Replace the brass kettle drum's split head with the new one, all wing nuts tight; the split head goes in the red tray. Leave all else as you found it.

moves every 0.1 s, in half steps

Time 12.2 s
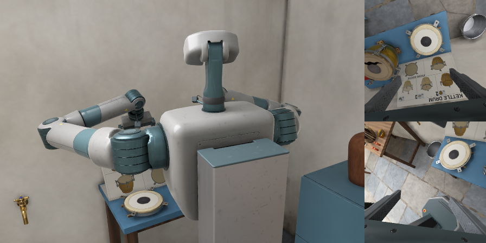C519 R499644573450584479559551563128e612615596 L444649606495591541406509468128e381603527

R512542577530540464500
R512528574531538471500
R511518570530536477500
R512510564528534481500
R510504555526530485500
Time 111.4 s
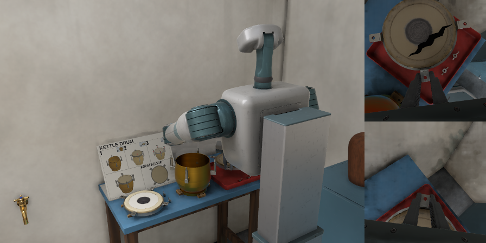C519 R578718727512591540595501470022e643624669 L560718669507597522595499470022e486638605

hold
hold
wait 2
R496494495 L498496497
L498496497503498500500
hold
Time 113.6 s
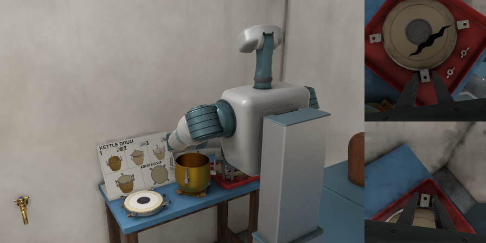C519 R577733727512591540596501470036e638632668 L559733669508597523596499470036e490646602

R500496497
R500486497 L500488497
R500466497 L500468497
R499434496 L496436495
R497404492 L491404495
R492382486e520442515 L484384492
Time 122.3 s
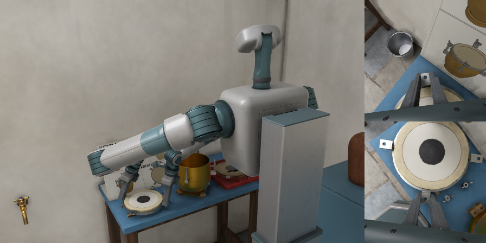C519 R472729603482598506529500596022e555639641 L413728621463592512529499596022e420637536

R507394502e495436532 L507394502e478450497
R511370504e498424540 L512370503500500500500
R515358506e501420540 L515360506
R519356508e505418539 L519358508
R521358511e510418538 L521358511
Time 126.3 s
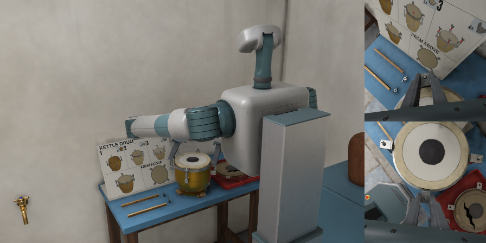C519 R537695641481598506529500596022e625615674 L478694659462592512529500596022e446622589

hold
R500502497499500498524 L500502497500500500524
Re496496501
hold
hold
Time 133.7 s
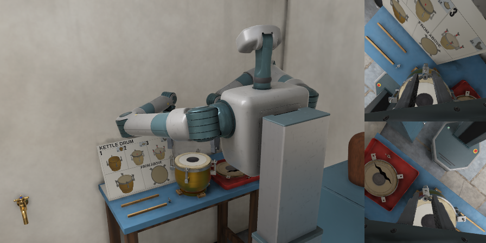C519 R537677641500600500446500416034e608579675 L479678659500600499511501599035e439617584

hold
R502502499
hold
hold
hold
hold
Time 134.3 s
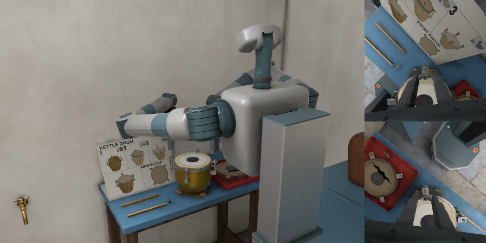C519 R537679641500600500446500416034e608580675 L479679659500600500511500599035e439618584

R502514496 L500514497
R502532496 L502530496
R503544498 L502542496
R502542499 L502542499
R502534499 L502534499
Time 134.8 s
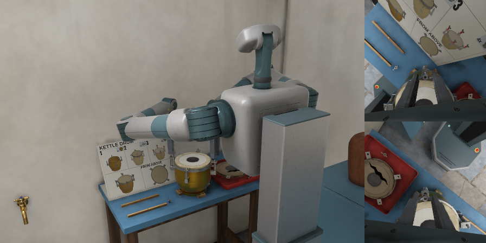C519 R537686641500600500446500416034e607585676 L479686659500600500511500599035e440621583

R500524497 L502524499
R500514497 L502512496
hold
L500500497
hold
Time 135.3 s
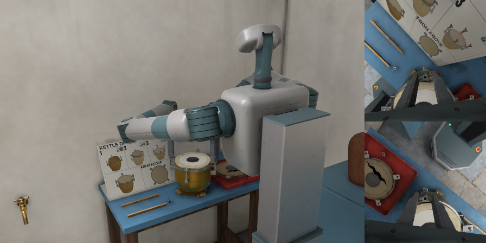C519 R537688641500600501446500416034e607587676 L479688659500600500511500599035e440623583

hold
hold
R502502496 L500502497
R503506498500504500500 L500506497500504500500
R503508498500528500500 L500508497500530500500
R500504497500560500500 L502504499500562500500
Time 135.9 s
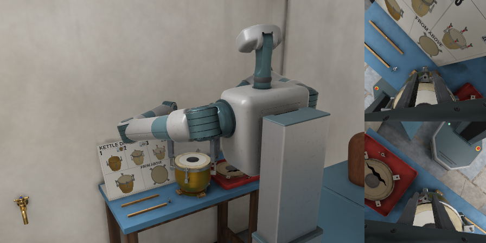C519 R537689641500600501442500418034e607588676 L479690659500600500516500599035e440623583

R500502497500596500500e497514500 L502498499500596500500
R502500496500620500500 L500498497500620500500
R502498496500634500500 L500498497500632500500
R502498496500638500500e507524502 L500498497500638500500
R502498496500640500500 L500498497500640500500
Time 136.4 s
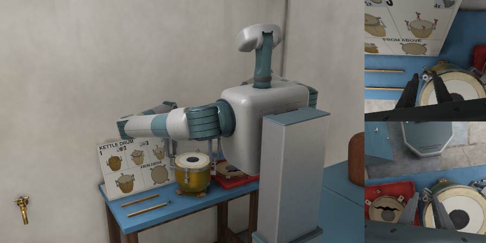C519 R537690641501600501401501489034e608592676 L479690659500600500585500553035e440619584

R502498496500640500500e508522501 L500498497500640500500
R502498496500640500500 L500498497500640500500
R502498496500640500500e508518501 L500498497500640500500
R502498496500640500500 L500498497500640500500
R502498496500640500500 L500498497500640500500
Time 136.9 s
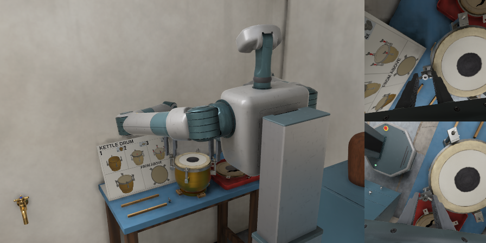C519 R537690641501600500441501580034e609596676 L479690659500600500589500454035e438615584

R502498496500640500500 L500498497500640500500
R502498496500640500500e510524500 L500498497498640501500
R502498496500640500500 L500498497498640501500
R502498496500640500500 L500498497500640500500
R502498496500640500500e509526498 L500498497500640500500
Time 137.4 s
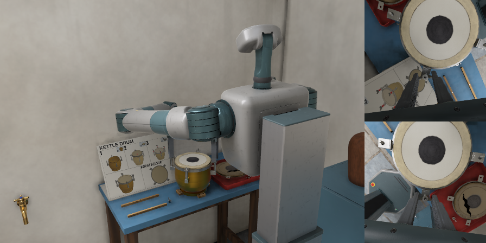C519 R537690641500600499540501592034e612601676 L479690659500600500505500400035e438612584

R500498497500640500500 L500498497500640500500
R500498497500640500500e503520498 L500498497498640501500
R500498497500640500500 L500498497498642501500
R500498497500640500500 L500498497500642500500
R500498497500634500500 L500498497498632501500
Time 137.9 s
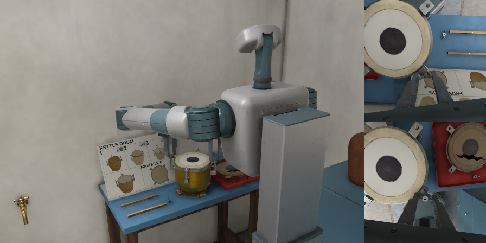C519 R537690641499600499598501522034e614606676 L479690659500600500422500438035e438610585

R500498497500594500500 L500498497498594501500
R500498497500550500500
hold
hold
hold
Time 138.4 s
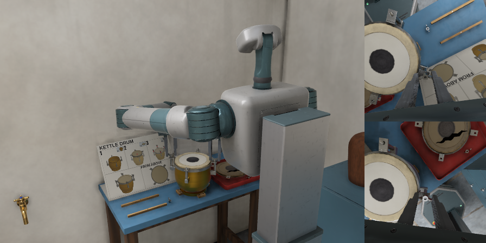C519 R537690641499600500595501470034e614609675 L479690659500600500401500485035e438609585

hold
R502498496500484500512e496490501 L500498497501484502512
R502498496500462500500 L500498497501464502500
R500498497500426500500 L500498497501426502500
R500500497500394500500 L502498499500394500500
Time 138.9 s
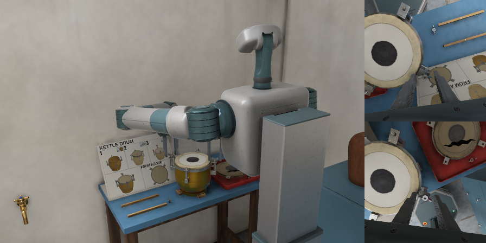C519 R537690641499600499600501497046e614608675 L479690659500600500409500458047e438609585

R500498500500372500500e488478501 L502498499500370500500
R502498499500362500500 L502498499500362500500
R502498499500360500500 L500498497500360500500
R500498497500360500500e488476501 L500498497500360500500
R500498497500360500500 L500498497501360502500
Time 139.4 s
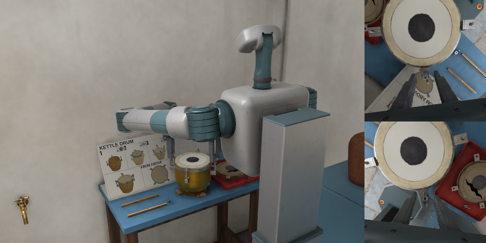C519 R537690641500600499563500578046e612603676 L479690659500600500478500403047e438612585

R500498497500360500500 L502498499501360502500
R502498499500360500500e491474502 L502498499501360502500
R502498499500360500500 L503498498502360499500
R502496499500360500500 L500498497502360499500
R500496497500360500500e493480501 L500498497500362500500
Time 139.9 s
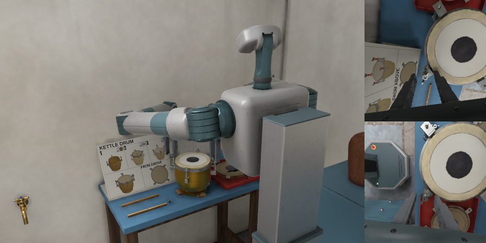C519 R537690641501600500455500589046e610597676 L479690659500600500580500440047e439615584

R500498497500360500500 L500498497500362500500
R500498497500360500500e490476500 L503496498501360502500
R502498499500360500500 L502498496501360502500e504516499
R502498499500360500500 L500498497501360502500
R502496499500360500500 L502498499500360500500
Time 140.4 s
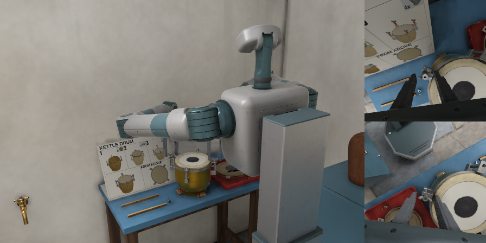C519 R537690641500600501400500506046e608592676 L479690659500600500592500538047e439618584

R500500497499360498500 L502498499500360500500
R500498497500360500500e488482497 L502498499500360500500
R500498500500360500500 L502498499500360500500
R502498499500360500500 L500498497500360500500
R502498499500368500500 L500498497500368500500
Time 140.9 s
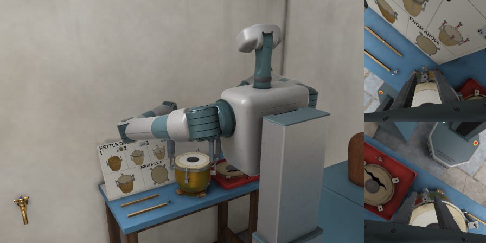C519 R537690641500600500445500416046e607588676 L479690659500600500513500599047e440623583

R502498499500408500500 L500498497501408502500
R500498497500452500500 L502498499500452500500
R500498497
L502498499500496500500
hold
hold
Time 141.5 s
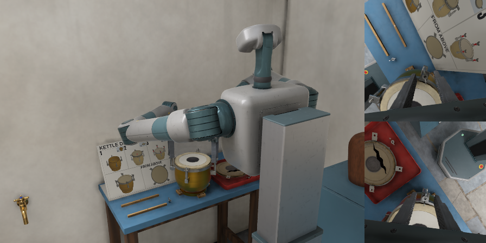C519 R537690641500600500473500404046e606587676 L479690659500600500482500598047e441625583

hold
R500498497500516500460e497498500 L500498497500516500460
R502498499500536500460 L500498497500536500460
R502498499500570500462 L500498497500572500462
R502498499500602500500 L500498497500602500500
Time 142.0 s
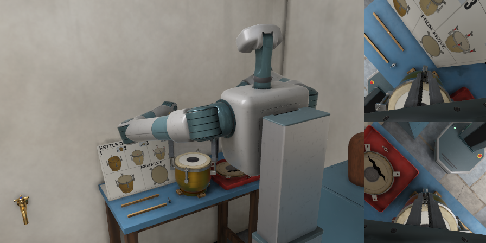C519 R537690641500600500449500414014e607588676 L479690659500600500509500600014e441624583

R502498499502622499500e504516502 L499498496500624500500
R502498499500632500500 L499498496500632500500
R502498499500634500500 L499498496500634500500
R502498499500634500500e506520501 L500498497500634500500
R503498498500632500500 L500498497500634500500
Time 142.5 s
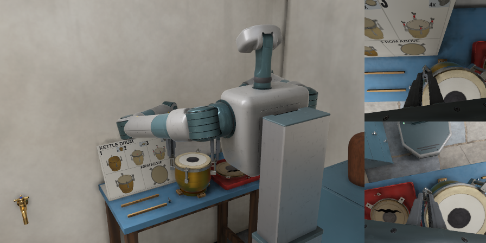C519 R537690641500600500400500494014e608592676 L479690659500600500587500549014e439620583

R503498498500632500500 L499498498500634500500
R503498498500634500500e504520499 L499498498500636500500
R503498498500634500500 L499498498500636500500
R502498496500634500500 L499498498500634500500
R502498496500632500500e504524499 L499498498500634500500
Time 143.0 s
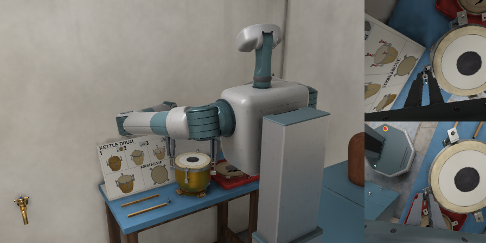C519 R537690641500600500440500580014e610596676 L479690659500600500588500452014e439616584

R502498496500632500500 L499498498500634500500
R502498496500634500500e504520499 L500498500500634500500
R502498496500634500500 L500498500500634500500
R502500496500634500500 L502498499500634500500
R502500496500632500500e507522499 L502498499500634500500
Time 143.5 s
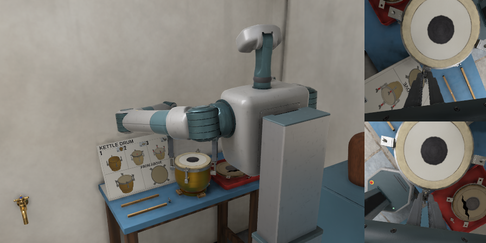C519 R537690641500600500535500594014e611601676 L479690659500600500507500400014e438613584

R502500496500632500500 L502498499500636500500
R500500497500632500500 L502498499500636500500
R500500497500634500500e506526498 L502498499500634500500
R500500497500634500500 L502498499500634500500
R500500497500626500500 L502498499500626500500
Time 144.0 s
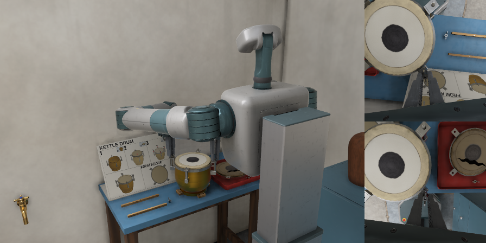C519 R537690641499600500597501522014e613605676 L479690659500600500420500440014e438610585

R500500497500590500500e502512499 L502498499500590500500
L500498497498548501500
hold
L500498497
hold
hold
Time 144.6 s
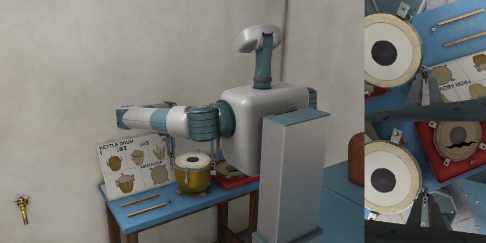C519 R537690641499600500600501493014e613607675 L479690659500600500406500467014e438609585

R500500497500476500532 L500498497500474500532
R500500497500446500500 L500498497500446500500
R500500497500410500500 L500498497500408500500
R502498499500384500500 L500498497500384500500
R502496499500368500500e491474502 L500498497501368502500
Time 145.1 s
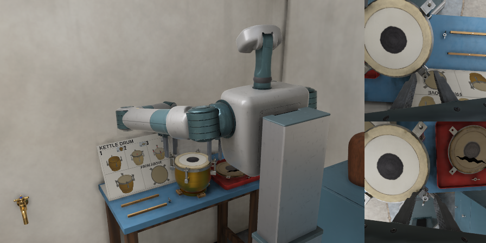C519 R537690641500600500593500536046e613605676 L479690659500600500430500429046e438610585

R502496499500362500500 L500498497501362502500
R502496499500360500500 L503498498500360500500
R500498497500360500500 L503498498500360500500
R500498497500360500500e487480500 L502498499500360500500
R500498497500360500500 L500498497501360502500
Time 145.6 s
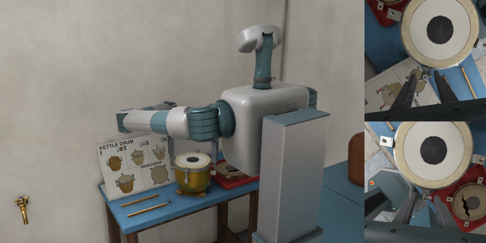C519 R537690641500600500516500599046e611600676 L479690659500600499525500403046e439613585

R502498499500360500500 L500498497501360502500
R502498499500360500500e490474500 L500498497501360502500
R502498499500360500500 L500498497500360500500
R502498499500360500500 L500498497502360499500
R502498499500360500500 L500498497503360500500
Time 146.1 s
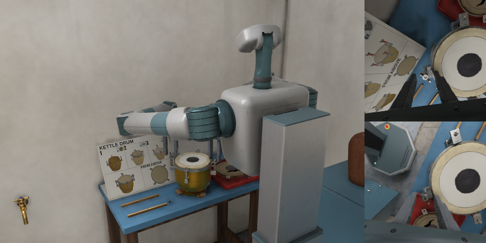C519 R537690641500600500423500563046e609595676 L479690659500600500596500473046e439617584

R500500497499360498500e488482501 L502500496501360502500
R499498498500360500500 L503498498501360502500e507516502
R500498500500360500500 L503498498500360500500
R500498497500360500500 L500498497500360500500
R502498499500360500500e488480497 L500498497500360500500
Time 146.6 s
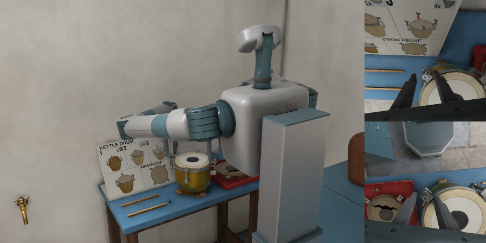C519 R537690641500600500406500465046e608591676 L479690659500600500571500570046e440620583

R500498497500360500500 L502498499500360500500
R500498500500360500500 L502498499500360500500
R502498499500360500500 L500500497500360500500
R502498499500368500500e490482497 L500500497501368502500
R500498497500406500500 L500498497501408502500
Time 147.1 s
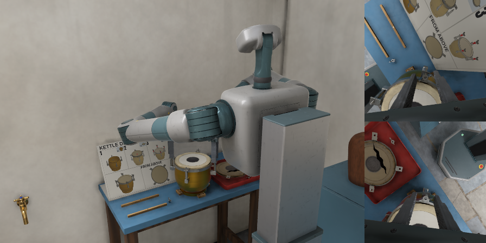C519 R537690642500600500482500402046e606587676 L479690659500600500476500597046e441625583

L500498497500452500500
hold
hold
R502498499501500502500
hold
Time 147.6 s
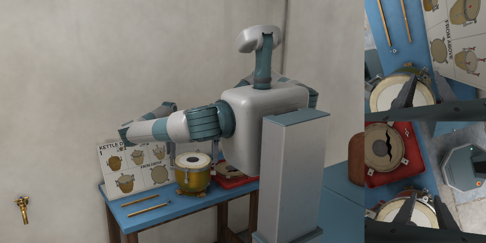C519 R537690641500600500504500400046e605585675 L479690659501600500456500590046e441627582

hold
hold
R500498497500524500481 L502498499500524500481
R500498497500554500500 L502498499500552500500
R502498499500590500500 L502498499500588500500
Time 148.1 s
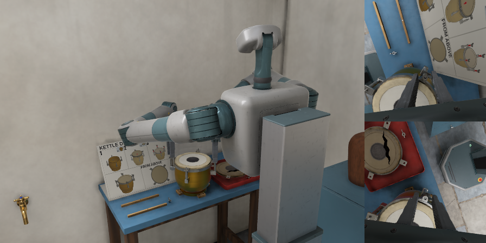C519 R537690641499600500492500400035e606586675 L479690659501600500467500595035e441626583

R500498500500616500500e500518500 L502498499500614500500
R500498500500632500500 L502498499500632500500
R500500500500638500500 L500498497500638500490
R502500499500640500490e503520500 L502498496500640500500
R502500499500640500500 L502498496500640500500
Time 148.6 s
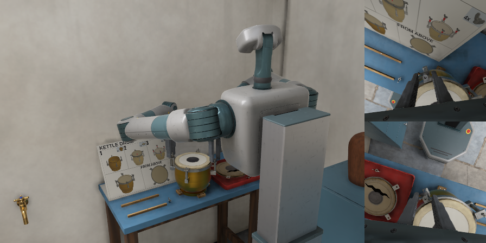C519 R537690641500600500415500448034e607590676 L479690659500600500557500582035e440621583

R502500499500640500500 L502498496500640500500
R502500499500640500500 L502498496500640500500
R502500499500640500500e506522501 L502498496500640500500e501488504
R502500499500640500500 L500498497500640500500e499478506
R502500499500640500500 L500498497500640500500
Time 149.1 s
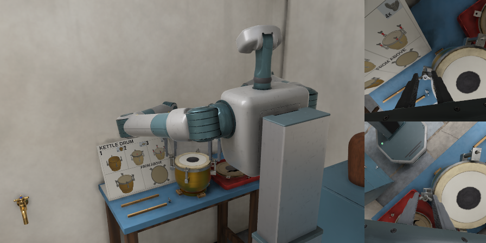C519 R537690641500600500412500547034e609594676 L479690659500600500600500493035e439617584

R502500499500640500500 L500498497500640500500
R502500499500640500500e507524499 L500498497500640500500
R502500499500640500500 L500498497500640500500
R502500499500642500500 L500498497498640501500
R502500499500642500500e506526498 L500498497498640501500
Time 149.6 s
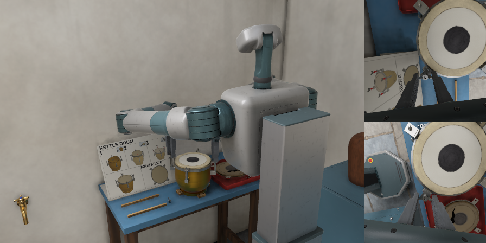C519 R537690641500600500497500600034e611599676 L479690659500600501544500410035e438613584

R502500499500640500500 L500498497498640501500
R502500499500640500500 L500498497500640500500
R500500497500640500500e503524498 L500498497500640500500
R500500497500640500500 L500498497498640501500
R500500497500640500500 L500498497498640501500
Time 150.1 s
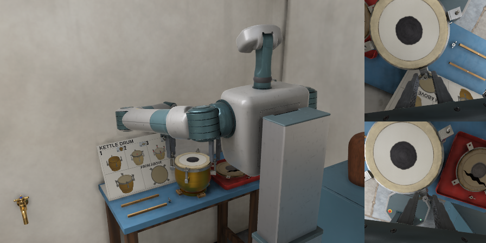C519 R537690641500600500585501553034e613604676 L479690659500600500444501417035e438610585

R500500497500632500500e506524498 L500498497498634501500
R500500497500594500500 L500498497498594501500
R500500497500550500500 L500498497500550500500
hold
hold
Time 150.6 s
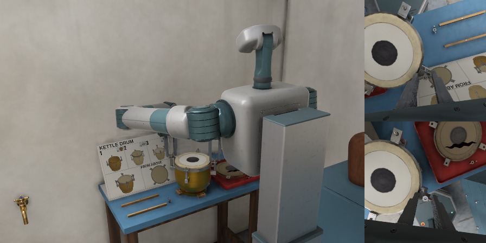C519 R537690641499600500600501493034e613607675 L479690659501600500406501465035e438609585

hold
hold
R500500497500482500512 L502498499500484500512
R500500497500462500500 L502498499500462500500
R502500499500424500500 L502498499500424500500
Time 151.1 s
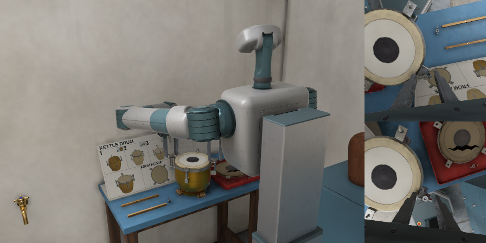C519 R537690641500600500600500505046e613607675 L479690659501600500411500454047e438609585

R502498499500392500500 L500498497501392502500
R502498499500370500500e488474501 L500498497501370502500
R500498497500364500500 L500498497500362500500
R500496497500362500500 L502498499500360500500
R500498497500362500500 L502498499500360500500
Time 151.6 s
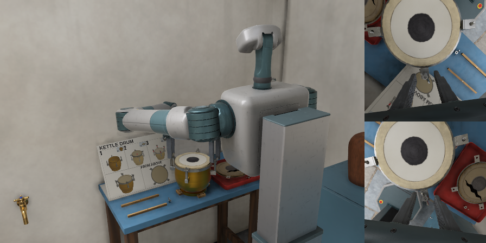C519 R537690641500600500553500585046e612602676 L479690659500600500488500401047e438611585

R500498497500360500500e491476502 L502498499500360500500
R502498499500360500500 L500498497500360500500
R500498497500360500500 L500498497500360500500
R502498499500362500500e493478501 L500498497501360502500
R500498497500362500500 L502498499501360502500
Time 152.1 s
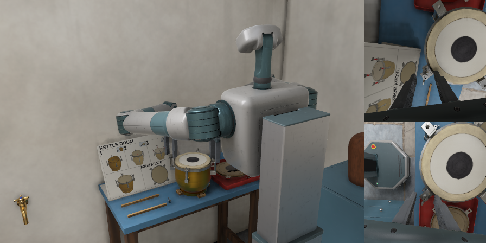C519 R537690641500600500454500589046e610598676 L479690659500600500580500440047e439615585

R502498499500362500500 L502498499501360502500
R502498499500360500500e489480499 L502498499500360500500
R502498499499360498500 L500496497500360500500
R500498497500360500500 L500498497501360502500
R499498498500362500500e489480499 L500498497501360502500e506516501
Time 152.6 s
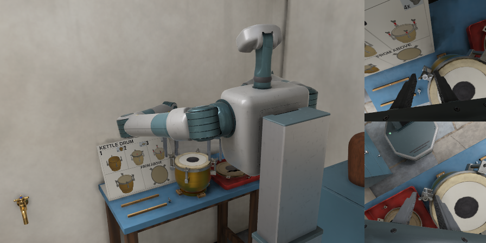C519 R537690641500600500400500505046e608593676 L479690659500600499592500539047e440618584

R500498497500362500500 L502498499501360502500
R500498497500362500500 L502498499500360500500
R502498499500360500500e490482497 L500498497500360500500
R500498500500360500500 L500498497500360500500
R502498499500360500500 L502498496501360502500
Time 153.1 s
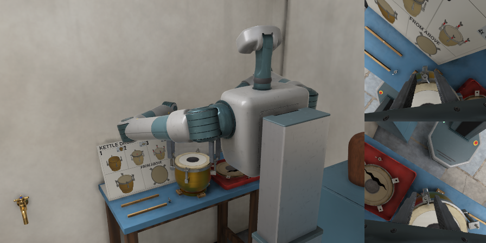C519 R537690642500600500445500417046e607589676 L479690659501600500513500599047e440623583

R500498497500370500500e488482497 L502498499501368502500
R500498497500408500500 L503498498500408500500
R502498499502452499500 L502496499500452500500
hold
R500498497501496502500
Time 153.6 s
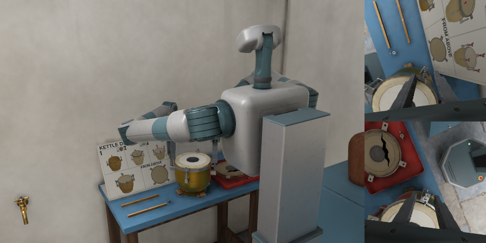C519 R537690642500600500493500400046e605586675 L479690659500600500462500593047e441625583

R500498497
hold
hold
R502498499500516500460 L500498497500518500460
R502498499500538500460 L500498497500540500460
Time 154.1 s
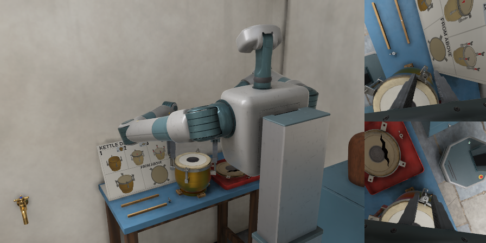C519 R537690641499600500489500401017e606586675 L479690659500600500467500594032e441625583

R502498499500576500468 L500498497500576500460
R500498497500608500500 L500498497500608500483
R500498497500628500500e500518500 L500500497500630500500
R500500497500636500500 L500500497500638500500
R500500497500638500500 L500500497500640500500
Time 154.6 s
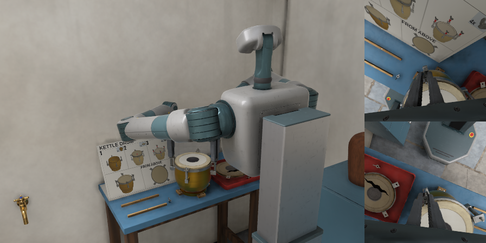C519 R537690641500600501419501441014e607589676 L479690659500600500548500588014e440622583

R502500499500640500500e506522501 L500500497500640500500e500488503
R502500499500640500500 L500500497500640500500e499480506
R502500499500640500500 L500500497500640500500
R500500497500638500500 L499500498500640500500
R500500497500638500500e508524501 L499500498500640500500
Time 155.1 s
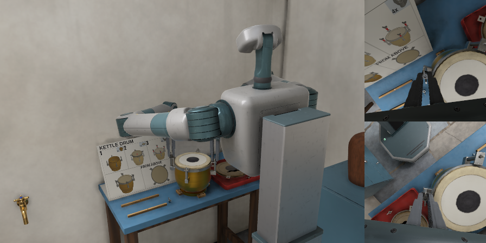C519 R537690641501600500408501540014e608594676 L479690659500600500600500502014e439617584

R500500497500640500500 L499500498500640500500
R500500497500640500500 L499500498500640500500
R500500497500640500500e511522501 L500500500500640500500
R500500497500638500500 L500500500500640500500
R500500497501638502500 L502500499500642500500
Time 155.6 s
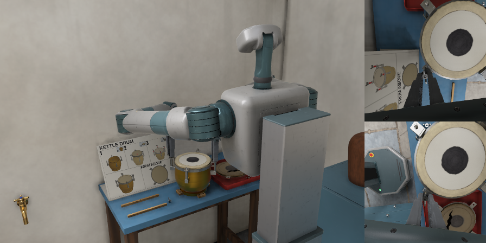C519 R537690641501600499488501599014e610598676 L479690659500600500552500415014e438614584

R500500497501640502500e510522500 L502500499500642500500
R500500497500640500500 L502500499500640500500
R500500497500640500500 L502500499498640501500
R500500497500640500500 L502500499498640501500
R500500497500638500500e509526498 L502500499498640501500
